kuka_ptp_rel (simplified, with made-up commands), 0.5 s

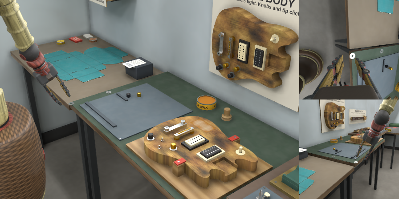R joints -56 -8 78 84 -62 20 16, 375 362 872, 41 5 -91, 90 14 41, 42. Torso joints 288. Base. Camera 60 -1233 1695, 38 79 -47, 90 -44 -2

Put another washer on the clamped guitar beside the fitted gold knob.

PTP_REL {A1 -11.64, A2 0.06, A3 15.22, A4 -6.82, A5 -38.05, A6 22.52, A7 46.99}
GRIP(26.6)
